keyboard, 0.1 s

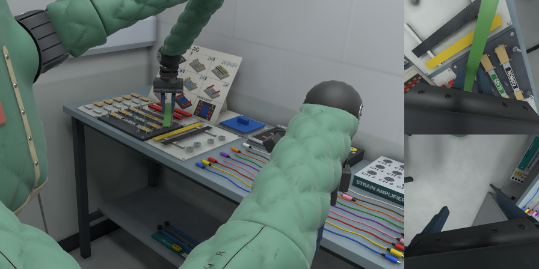R 209 428 638, 0 100 0, 19 0 98, 110. L -99 590 1609, 0 100 -1, -100 0 -4, 24. Base. Camera 1500, 2 39 92, 100 -5 0

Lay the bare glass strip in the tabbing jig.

L> a20 w11 q6 x6
